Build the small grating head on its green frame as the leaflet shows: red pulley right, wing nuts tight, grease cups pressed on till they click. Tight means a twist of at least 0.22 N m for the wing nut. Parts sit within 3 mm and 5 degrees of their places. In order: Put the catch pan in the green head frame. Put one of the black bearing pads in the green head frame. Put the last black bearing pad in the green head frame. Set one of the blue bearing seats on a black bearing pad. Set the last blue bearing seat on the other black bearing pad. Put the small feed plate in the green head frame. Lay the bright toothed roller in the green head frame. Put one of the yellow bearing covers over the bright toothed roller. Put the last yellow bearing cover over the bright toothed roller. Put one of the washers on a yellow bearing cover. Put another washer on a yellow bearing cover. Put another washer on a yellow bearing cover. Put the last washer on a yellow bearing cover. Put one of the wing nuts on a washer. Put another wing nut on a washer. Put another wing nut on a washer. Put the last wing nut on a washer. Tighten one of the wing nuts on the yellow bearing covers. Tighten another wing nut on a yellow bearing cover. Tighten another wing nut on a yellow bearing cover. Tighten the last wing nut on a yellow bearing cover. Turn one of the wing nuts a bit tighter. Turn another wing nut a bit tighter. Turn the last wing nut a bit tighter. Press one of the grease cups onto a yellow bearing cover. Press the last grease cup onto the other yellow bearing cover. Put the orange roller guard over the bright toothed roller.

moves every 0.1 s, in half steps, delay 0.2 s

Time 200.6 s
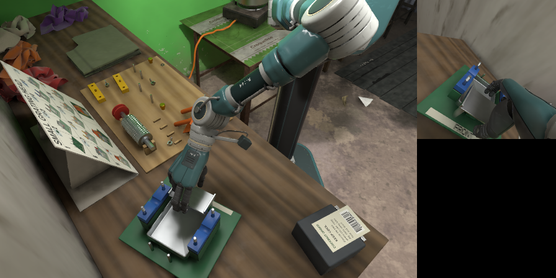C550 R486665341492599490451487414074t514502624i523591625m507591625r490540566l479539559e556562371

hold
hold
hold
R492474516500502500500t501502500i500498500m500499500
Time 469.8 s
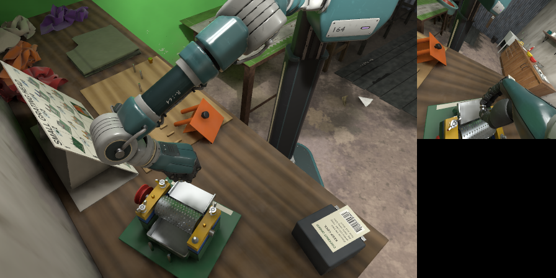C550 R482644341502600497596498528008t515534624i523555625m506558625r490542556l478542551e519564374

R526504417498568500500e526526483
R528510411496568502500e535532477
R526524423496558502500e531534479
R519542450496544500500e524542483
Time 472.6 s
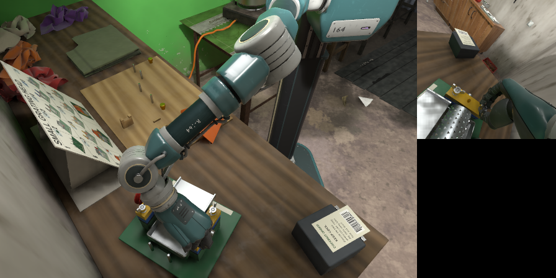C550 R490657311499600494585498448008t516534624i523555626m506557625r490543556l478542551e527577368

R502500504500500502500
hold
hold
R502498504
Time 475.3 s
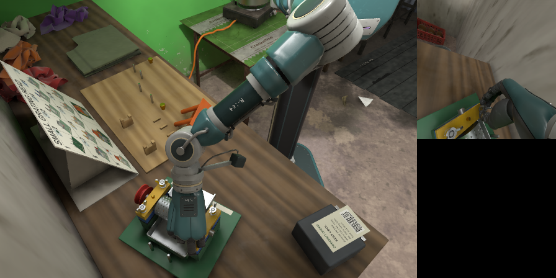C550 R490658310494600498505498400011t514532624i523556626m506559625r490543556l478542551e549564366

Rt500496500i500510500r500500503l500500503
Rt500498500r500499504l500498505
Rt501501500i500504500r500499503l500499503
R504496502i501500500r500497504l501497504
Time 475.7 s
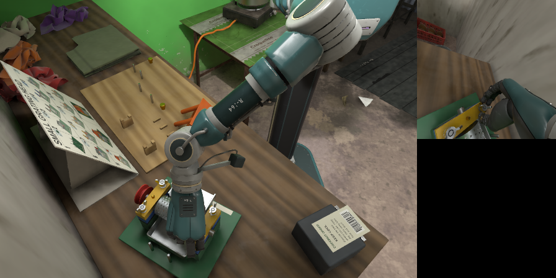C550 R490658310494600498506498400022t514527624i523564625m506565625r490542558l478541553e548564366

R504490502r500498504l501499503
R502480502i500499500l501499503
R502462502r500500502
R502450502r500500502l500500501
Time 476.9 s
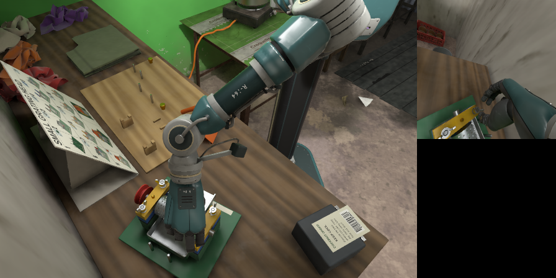C550 R490649310494600498506498400022t515529624i523566626m506565625r490540565l478539559e550559367

Rt537555462i502561476m498573481r492577548l486542545
Rt505558455i500542475m498559472r493598519l479578525
Rt490540468i500518485r496578489l483576498
Rt490518485i500504496m499507494l495542486
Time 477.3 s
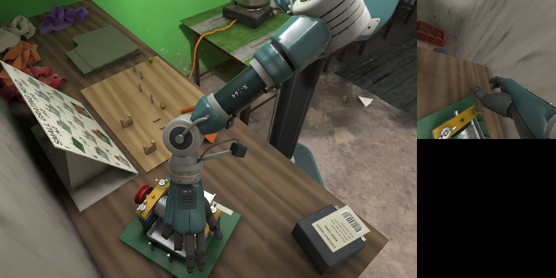C550 R490649310494600498506498400043t570574598i527630610m505633619r485584621l469556600e550559367

Rt494502501i500496504m500490509r500510492l499511492
Rt496492511i501488511m500445523r501480512l500492506
Rt489485516i502477517m501402498r505424512l508455514
Rt480480516i503480514m501404456r507399475l517424490
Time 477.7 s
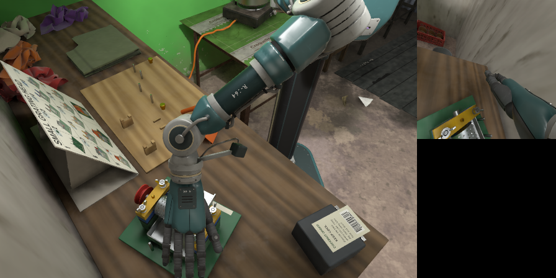C550 R490649310494600498506498400025t558601576i527638603m504644611r483640603l459617591e550559367

Rt479483510m500443442r506424442l517431460
Rt485490503i500491504l515465454
Rt494497499i499493503
Rt499498501m500500493
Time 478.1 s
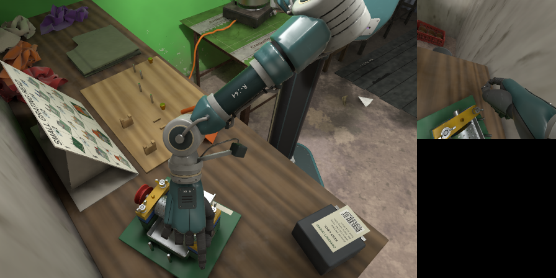C550 R490649310494600498506498400000t536581594i529616619m505540575r490537573l477538574e550559367

R502494504i500498501m500501495r500500498l500500497
R496470512502496498500t500498501
R487450528506488498500l500500498
R468470563516478496500l500500498
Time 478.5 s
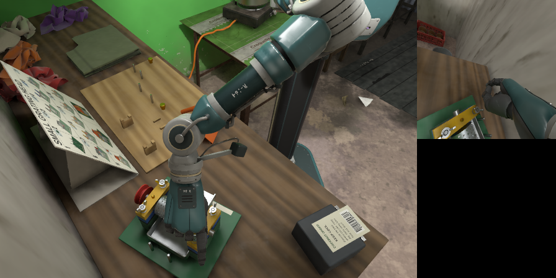C550 R490648311494600498506498400000t533579595i529610621m506540565r490538559l478537558e550559367

R454506589522470495500
R460534577520474497500
R477542547514482498500l500501499
R495528520
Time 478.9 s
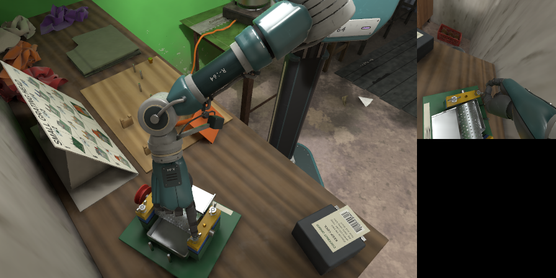C550 R482645325496600508523509403000t533578594i529610621m506541564r490537559l478537555e544555369

R500508508502496500500
hold
hold
R502500502
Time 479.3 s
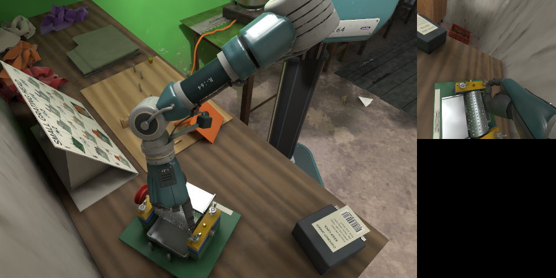C550 R480650328496599513529513405000t533578594i529610621m506541564r490537559l478538555e539559368

R502504502
R502508502
R502510502
R502510502
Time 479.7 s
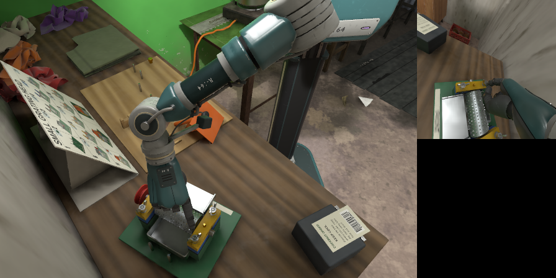C550 R480651328496599513529514405000t533578594i529610621m506541564r490537559l478538555e539560368

R502510502
R502510502
R502510502
R504508502
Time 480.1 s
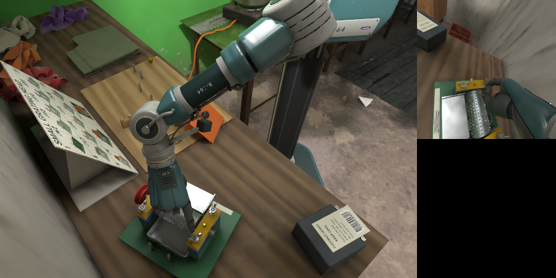C550 R480653328496599513529513405000t533578594i529610621m506541564r490537559l478538555e538561368

R510504502
R514500502
R514498502
R512498500
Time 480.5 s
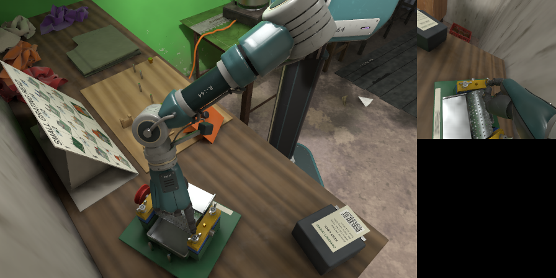C550 R481655328496599513529514405000t533578594i529610621m506541564r490537559l478538555e538562368

R512498498
R512498496
R510498496
R510498494
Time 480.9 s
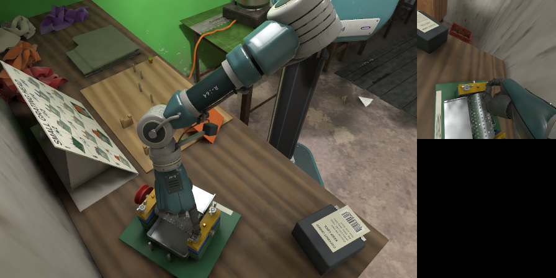C550 R483655328496599513529513405000t533578594i529610621m506541564r490537559l478538555e540562368

R510500492
R510500490i501503499
R508500490i501505498
R504500488
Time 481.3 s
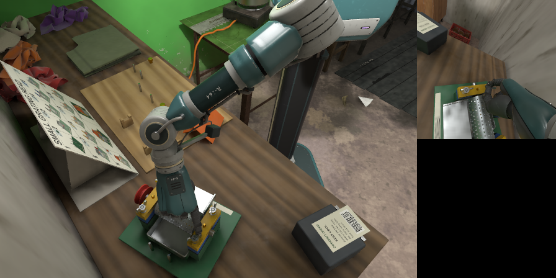C550 R485655326496599513529513405000t533578594i528606623m506541564r490537559l478538555e541562367

R504500486i501507498
R502500486
R496498488i500509497
R492498492i499508497
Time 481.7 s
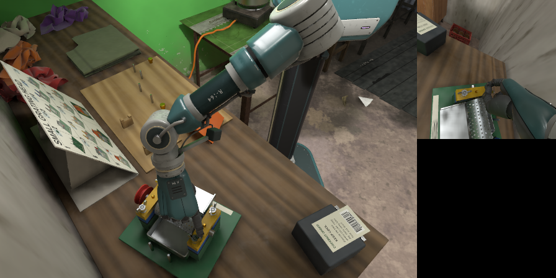C550 R485655324496599513529513405000t533578594i530605623m506541564r490537559l478538555e541563367

R490498496
R490498496i498507497
R490498498i498506497
R490496500i497504498
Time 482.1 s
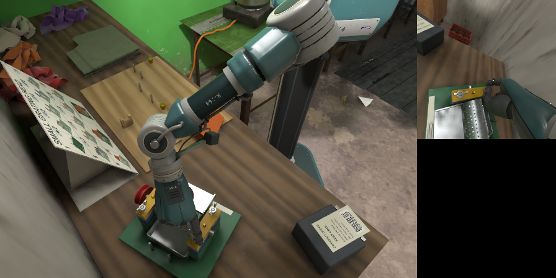C550 R484655322496599513530514406000t533578594i531611621m506541564r490537559l478538555e540564367

R488496502i497501499
R486498504i497501500
R488498506i497500500
R490498510
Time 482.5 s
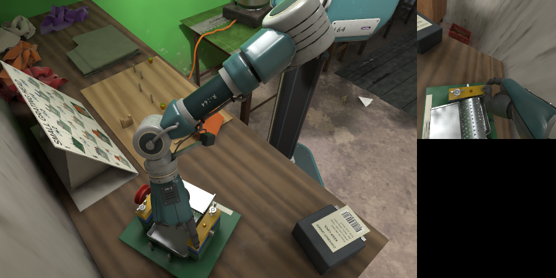C550 R482655321496599513530513405000t533578594i530616618m506541564r490537559l478538555e538565367

R492498512i497498501
R492498512i497496502
R494498514i498495502
R496498516i498494503
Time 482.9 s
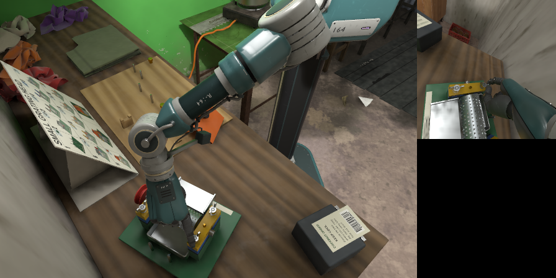C550 R480655323496599513530513405000t533578594i529618618m506541564r490537559l478538555e537565367

R500498516i498493503
R502498516i499492503
R502498518i500491504
R506498518i500490504e496494502
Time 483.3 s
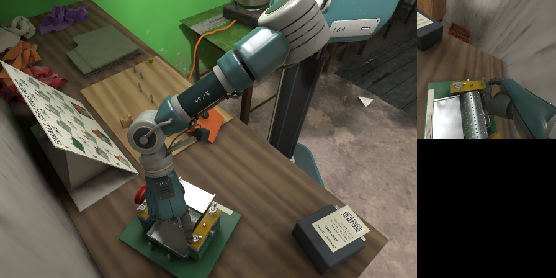C550 R479655324496599512529513405000t533578594i527617618m506541564r490537559l478538555e537565367

R510500516i501490504
R512500514i501489504
R514500510i502491503
R514498508i502494502
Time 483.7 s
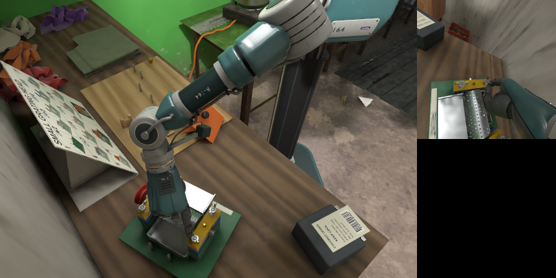C550 R480655327496599512528513405000t533578594i525609621m506541564r490537559l478538555e537562368

R516500504i503496501
R516500500i504497501
R514498500i504503499
R514498498500500500500
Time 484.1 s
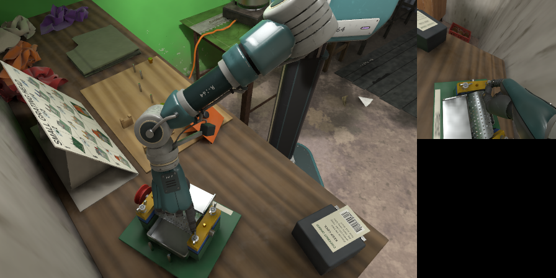C550 R482655328496599513529513405000t533578594i527601624m506541564r490537559l478538555e539562368

R512498496i502507498
R510500492i501508498
R506500490i500507498
R506498492i499504498
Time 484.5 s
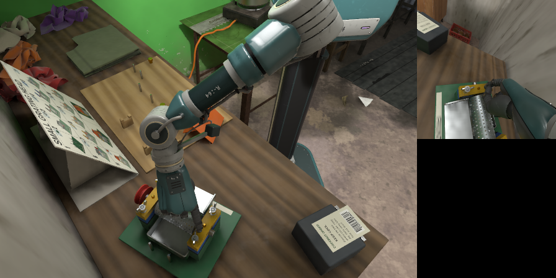C550 R485655327496599513529513405000t533578594i530604623m506541564r490537559l478538555e541561368

R504496492i499503499
R502498492
R498500492
R498500492
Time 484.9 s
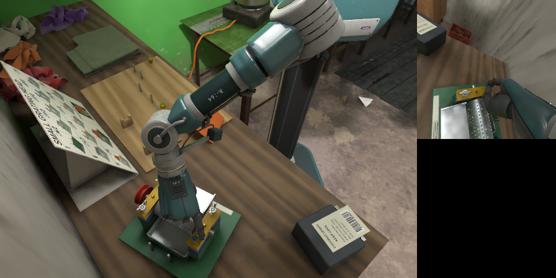C550 R485655324496599513529513405000t533578594i530610621m506541564r490537559l478538555e541562367

R498498494i499499500
R494498496
R492498496
R490498498
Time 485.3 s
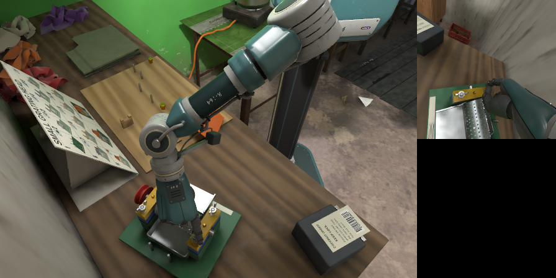C550 R484655322496599513529513405000t533578594i529610621m506541564r490537559l478538555e541563367

R490498500
R490498500
R488498504
R488498506i497498501
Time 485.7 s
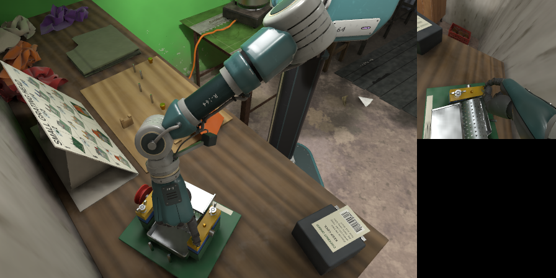C550 R483655321496599513529514405000t533578594i531611621m506541564r490537559l478538555e539564367

R488498508i496497501
R488498510
R490498512i495495502
R494498514
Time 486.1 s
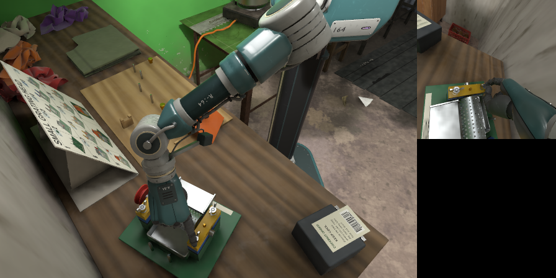C550 R480655322496599513529513405000t533578594i530613620m506541564r490537559l478538555e537565367

R496498516
R496498516i498494503
R500498516i499493503
R504498516i500492503
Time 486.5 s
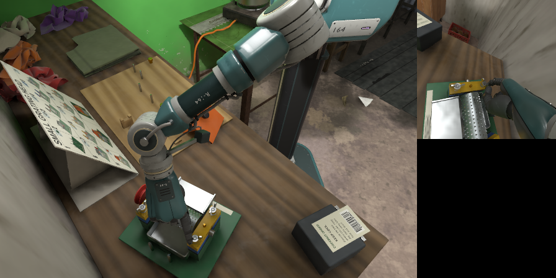C550 R479656324496599513529513405000t533578594i527613620m506541564r490537559l478538555e536564368

R506498516
R508500516
R510500514i502495502
R512498510
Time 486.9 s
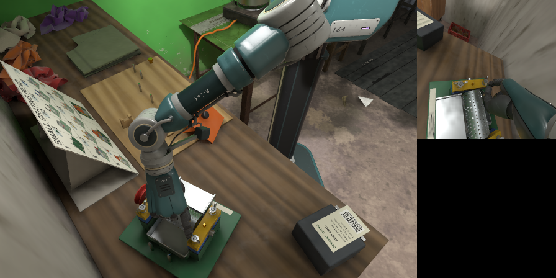C550 R479656326496599513528513405000t533578594i526609622m506541564r490537559l478538555e536563368

R514498506i503498501
R516498506i503498501
R516498506i504501499
R514498502
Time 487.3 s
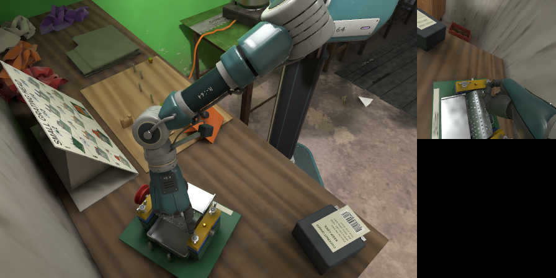C550 R481656328496599513528513405000t533578594i526605623m506541564r490537559l478538555e538562368

R514498496i504503498
R514498494i503502499
R514498494i502503499
R512498494i502504499
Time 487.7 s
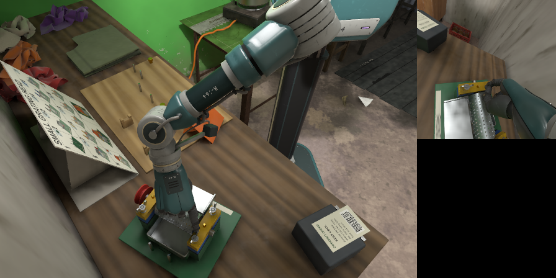C550 R483656327496599513528514405000t533578594i529604623m506541564r490537559l478538555e540562368

R508498492i501505498
R506498490i501506498
R504498490i501507498
R504498488i500508497
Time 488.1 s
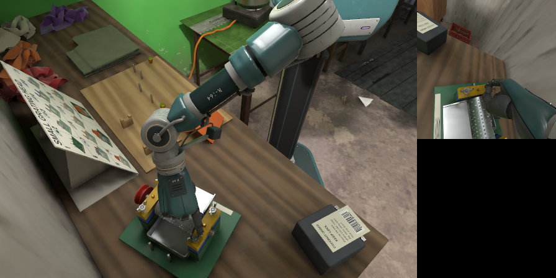C550 R485656326496599513529514405000t533578594i530604623m506541564r490537559l478538555e541562367

R500498488i500509497
R496498490i500508497
R492498492i499508497
R492498494
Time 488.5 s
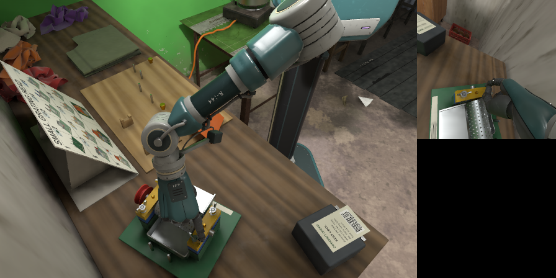C550 R485656323496599513529514405000t533578594i531609622m506541564r490537559l478538555e541563367

R490498496i498505498
R490498498i497503499
R488498500
R488498500
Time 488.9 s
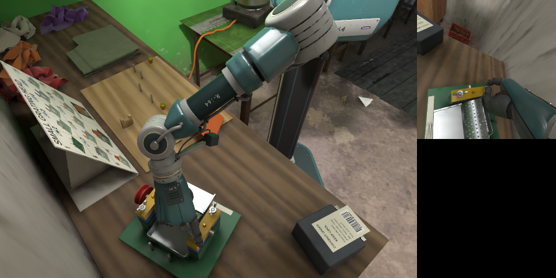C550 R483656322496599513529514405000t533578594i531614620m506541564r490537559l478538555e540564367

R488498502i497500500
R488498506i497499500
R490498510i496498501
R490498512i496497501
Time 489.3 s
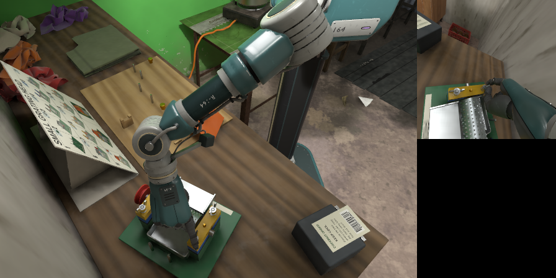C550 R481656321496599513529513405000t533578594i530616619m506541564r490537559l478538555e538565367

R490498512i497496502
R492498514i498495502
R496498516i498494502
R498498518i498493502
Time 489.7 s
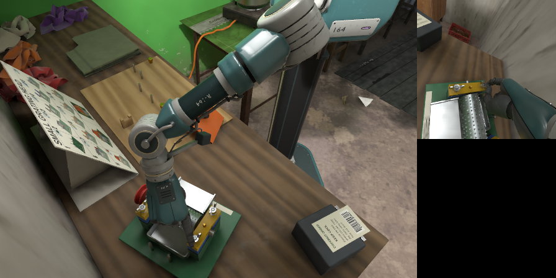C550 R480656323496599513529513405000t533578594i528616619m506541564r490537559l478538555e536565367

R498498518i499493503
R500498518i500491504
R506498518i500491504
R508500518i501491503
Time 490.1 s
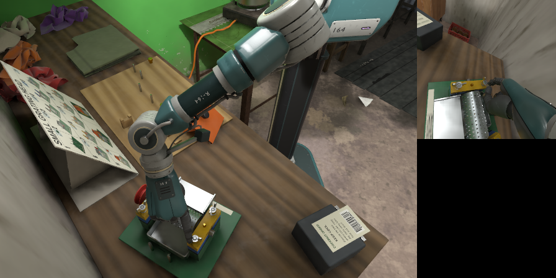C550 R479656325496599512529513405000t533578594i526614619m506541564r490537559l478538555e536564368

R510500516i501492502
R512500512i502494502
R514498506i503496501
R514498504i504500500
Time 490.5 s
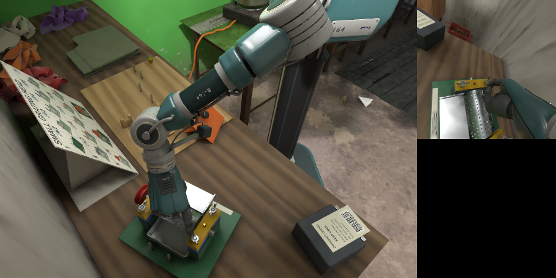C550 R480656327496599513528513405000t533578594i525606622m506541564r490537559l478538555e537563368

R516498504i504501500
R516498502i504503499
R514498498i504503499
R512498494i503503499
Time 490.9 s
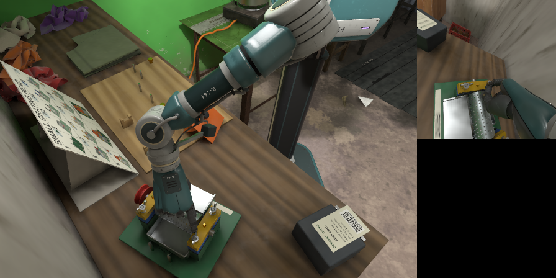C550 R482656328496599513528513405000t533578594i527604623m506541564r490537559l478538555e539562368

R510498492
R510498494i502505499
R510498492i501506498
R506498490i501506498
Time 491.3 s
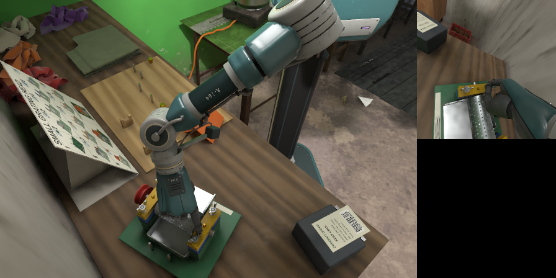C550 R484656326496599513529514405000t533578594i530604623m506541564r490537559l478538555e541562367

R504500488
R502500490i501508497
R500498490i500509497
R494498490i499509497
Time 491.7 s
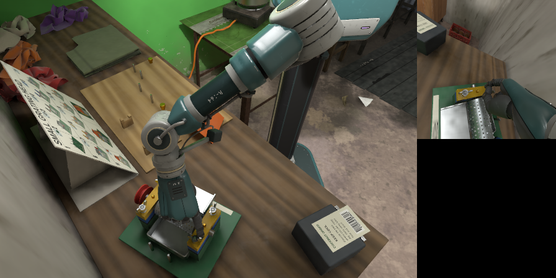C550 R485656324496599513529514405000t533578594i530605623m506541564r490537559l478538555e541563367

R490498494i499508497
R490498496i498506497
R492498494i498506497
R490498496i497504498
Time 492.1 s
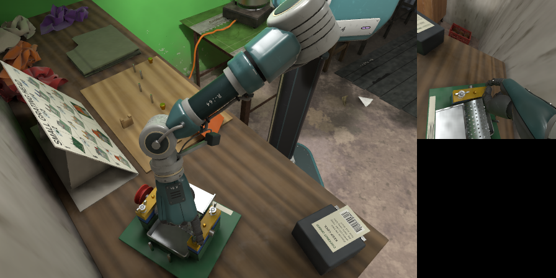C550 R484656322496599513529514405000t533578594i531612621m506541564r490537559l478538555e540564367

R488498502i497502499
R488498506i497500500
R488498506i496496502
R488498506i497495503
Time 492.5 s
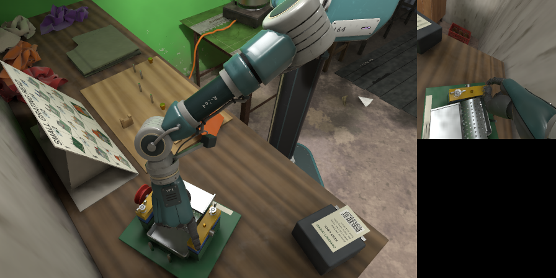C550 R482656321496599513529513405000t533578594i530617618m506541564r490537559l478538555e538565367

R492498510i497494503
R494498512i498496502
R494498514i498494502
R494498514
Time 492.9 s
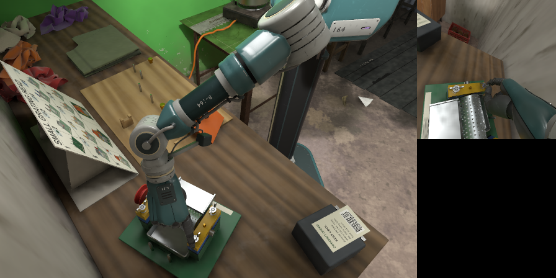C550 R480656322496599513529513405000t533578594i528615619m506541564r490537559l478538555e537566367

R498498516i499493503
R500498516
R502498516i500493503
R504500518i501491503
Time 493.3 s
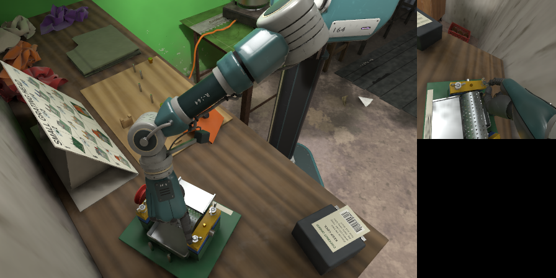C550 R479656324496599513529513405000t533578594i527614620m506541564r490537559l478538555e536565367

R506500516
R510498512i502492503
R514498510
R516498510i503496501
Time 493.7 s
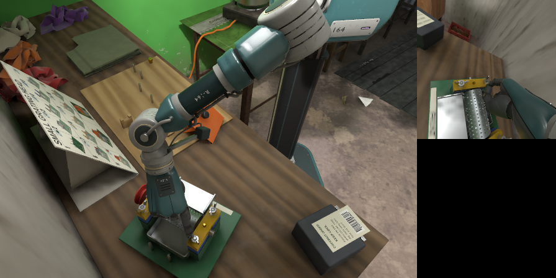C550 R479656327496599513528513405000t533578594i527608622m506541564r490537559l478538555e537564368

R514498508
R514498504i503499500
R514500500
R516500498i503501500
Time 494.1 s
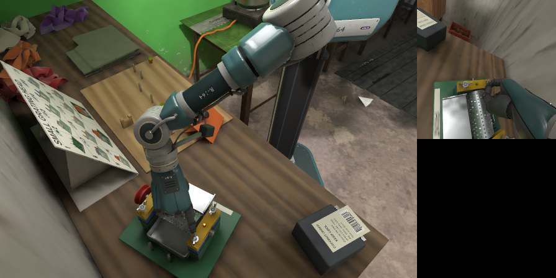C550 R481656328496599513528514405000t533578594i527604623m506541564r490537559l478538555e539563368

R514498498
R512498496i502503499
R510498492i502507498
R510498490i501508497
